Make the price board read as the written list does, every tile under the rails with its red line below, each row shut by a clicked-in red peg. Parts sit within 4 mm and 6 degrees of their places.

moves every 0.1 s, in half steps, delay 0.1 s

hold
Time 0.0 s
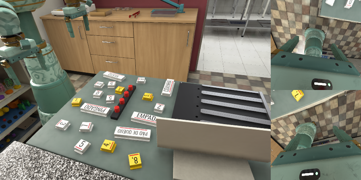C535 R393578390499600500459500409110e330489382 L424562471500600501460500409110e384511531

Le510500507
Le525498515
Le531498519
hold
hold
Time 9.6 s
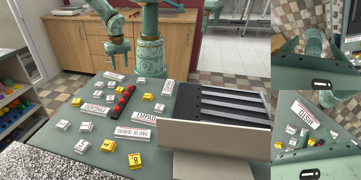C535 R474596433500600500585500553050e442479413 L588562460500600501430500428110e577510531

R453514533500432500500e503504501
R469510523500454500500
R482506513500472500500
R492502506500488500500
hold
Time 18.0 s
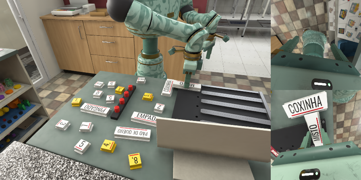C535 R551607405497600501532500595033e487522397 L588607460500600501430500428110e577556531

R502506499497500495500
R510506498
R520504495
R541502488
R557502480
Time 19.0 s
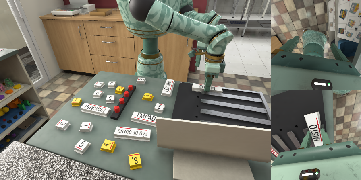C535 R573607397500600500532500595033e505523403 L588607460500600500430500428110e577556531

R538502487
R518502492
R505502497500500500517
hold
hold
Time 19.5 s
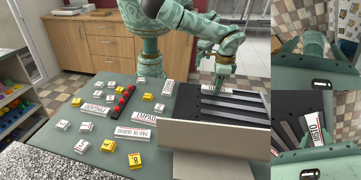C535 R580607395500600500532500595050e515523407 L588608460500600501430500428110e577556531

hold
hold
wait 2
R500478500
R500456500
R500454500
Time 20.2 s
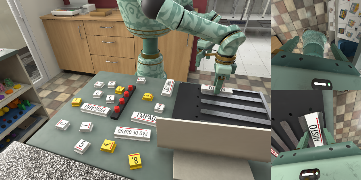C535 R580606395500600500532500595050e515523407 L588608460500600501430500428110e577556531

R498466501
R498480501500500500500
R500492500
hold
hold
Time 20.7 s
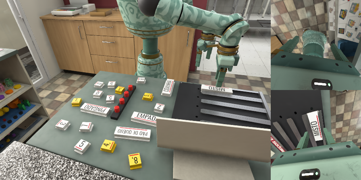C535 R580599394500600500532500595050e512520403 L588608460500600501430500428110e577556531

hold
L499502503
R500498500e498500492 L498506501e500508500
Re495504489 L500512500e500516500
Re494510487 L500518500e500520500
R498498501e494512487 L500522500e500524500
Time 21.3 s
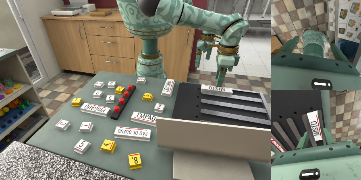C535 R580599395500600500532500595050e512520402 L588609460500600501430500429110e577558531

Re493516485 L498526501e500528500
Re492518484 L501530502e500534500
Re494520483 L500534500e500538500
R500498500e494520483 L500538500e500540500
Re494522483 L500540500e500542500
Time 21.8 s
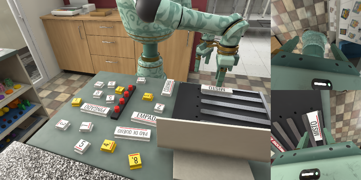C535 R580599395500600500532500595050e510524398 L588617460500600501430500428110e577566531

Re494522483 L498542501e500544500
Re495522480 L499544503e502546499
Re496522482 L500546500e502546499
Re496522482 L500546500e502544499
Re497522484 L500544500e502544499
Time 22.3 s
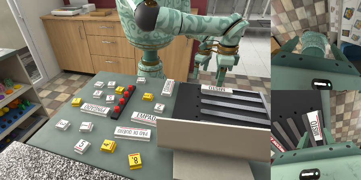C535 R580598394500600500532500595050e509530394 L588628460500600501430500428110e578578531

Re499522483 L501542502e502544499
R498500501e499520483 L501540502e500544500
Re499520483 L500538500e500544500
Re499520483 L498534501e499544498
Re500520485 L498532501e499540498
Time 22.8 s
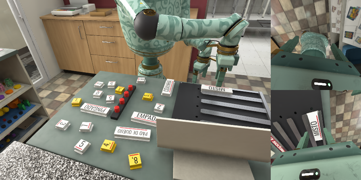C535 R580598395500600500532500595050e508536389 L588640460500600501430500428110e578589531

Re501516488 L500528500e499534498
R500500500e502512490 L500522500e501526497
Re501510493 L500518500e502520499
L500514500e500514500
L500508500e500508500
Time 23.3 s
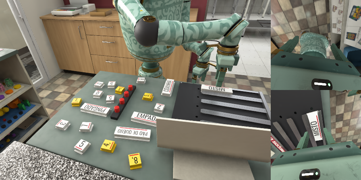C535 R580598394500600500532500595050e508540386 L588646460500600501430500428110e578598531

hold
hold
R498502501500502500500
R489502494500512500500
R474500486500524500500
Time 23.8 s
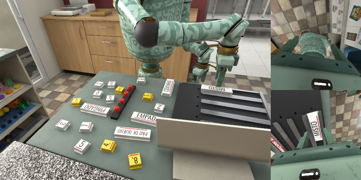C535 R580599394500600500534500594050e508540386 L588647460500600501430500428110e578599531

R452498474500544500500
R431500461500566500500
R416500451500580500500
R408500448502586499500
R405500447502588499500
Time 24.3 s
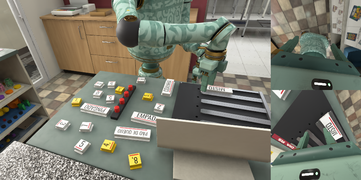C535 R564599385500600500577500564050e494538382 L588648460500600501430500428110e578599531

R405502447500590500500
R407500446500590500500
R407500446502590499500
R407500446503588501500
R405500447501588502500
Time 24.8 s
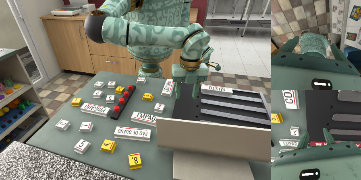C535 R539599371501600500599499487050e470533383 L588648460500600501430500428110e578599531

R407500446500588500500
R407500446500590500500
R407500446500590500500
R405500447500590500500
R407500446502588499500
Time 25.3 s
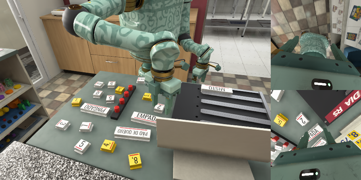C535 R515599357500600500558499419050e453529389 L588648460500600501430500428110e578599531

R408500448502586499500
R418504452500578500500
R429506460500568500500
R452506472500548500500
R470506483499528503500
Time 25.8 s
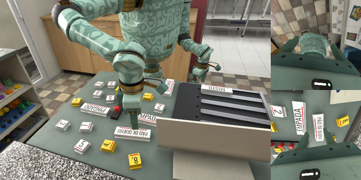C535 R493600344501600500491500400050e444526394 L588648460500600501430500428110e578599531

R488504492499512503500
hold
hold
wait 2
R503514501
R504530500502500499500
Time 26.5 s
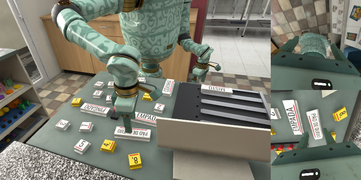C535 R491601343500600500483500401050e443526394 L588648460500600501430500428110e578599531

R504540500
R502542499
R501532502
R500518500499500498460
R500508500499500498460
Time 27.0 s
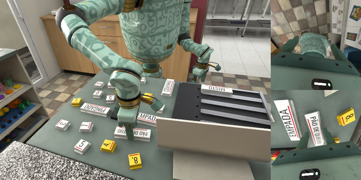C535 R491610343500600501483501401050e446529393 L588648460500600501430500428110e578599531

R500502500500500500460
R501502502500500500490
R500502500500500500490
R500502500498500501490
hold
R500502500500500500500
hold
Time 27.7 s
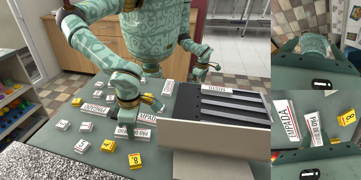C535 R491611343500600500483500401033e446529393 L588648460500600501430500428110e578599531

hold
R500482500
R501462502
R510450507
R524452513500502500500
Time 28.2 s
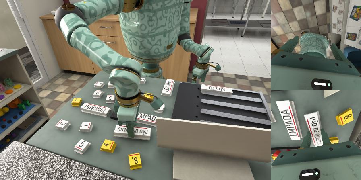C535 R492607343501600500483500401033e445528393 L588648460500600501430500428110e578599531

R550460523500506500500
R573472534500508500500e524496485
R593484543500510500500
R601492548502510499500
R607500550502510499500
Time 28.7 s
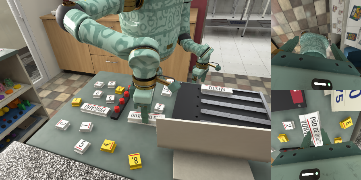C535 R506598349501600499477500403033e449527391 L588648460500600501430500428110e578598531

R604500549502510499500
R591504544502510499500
R575508538500508500500
R552512527499506498500
R534510515e525500493
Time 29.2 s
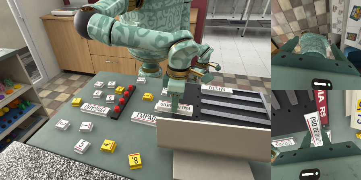C535 R531600361500600500469500405033e464531385 L588648460500600501430500428110e578598531

R514506507
hold
hold
hold
R504508498
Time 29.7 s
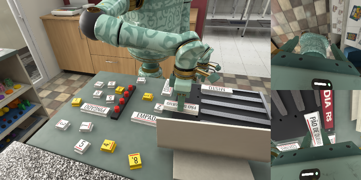C535 R535601363501600500468501405033e467531384 L588648460500600501430500428110e578598531

R507518497501502502500
R509524496
R507526497
R504520500
R500512500
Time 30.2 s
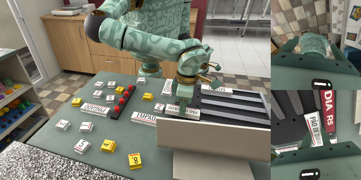C535 R537607362500600501467501406033e470533383 L588648460500600501430500428110e578598531

R508504498
R519502493
R542502485
R559502479
R572502475
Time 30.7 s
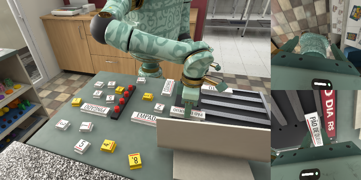C535 R543607360500600501467501406033e475534383 L588647460500600500430500428110e578598531

R578502473
R580502472
R576502474
R559502479
R538502487
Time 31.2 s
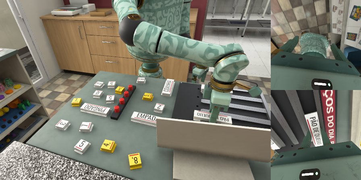C535 R563607353500600501467501406033e496537383 L588648460500600501430500428110e578598531

R519500493
R505500497500500500517
hold
R500500500
hold
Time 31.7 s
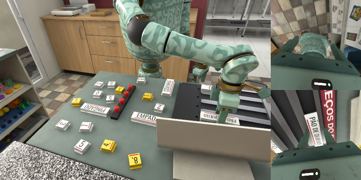C535 R566608352500600501467501406050e503537384 L588648460500600501430500428110e578598531

hold
hold
R500480500
R499460503500502500500
R491452513500510500500
R482460528500522500500
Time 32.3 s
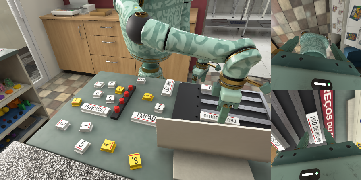C535 R566603352501600500466501406050e502536383 L588648460500600501430500428110e578598531

R466478555500542500500
R452492577502562499500e429474489
R441498596503576501500
R437500602503582501500
R435500607503584501500
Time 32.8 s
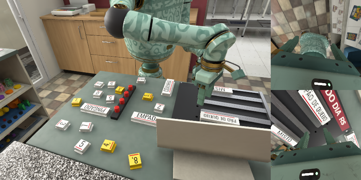C535 R556598370501600499425500434050e487529381 L588648460500600501430500428110e578599531

R433502608503586501500
R435500607503584501500
R436502605504582500500
R441504596504576500500
R450506583503566501500
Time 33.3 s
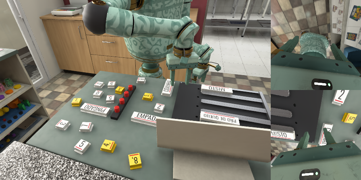C535 R539598397501600500400501503050e471526382 L588648460500600501430500428110e578599531

R464508561503548501500
R478508539503530501500
R489506518
R496502506500504500500
hold
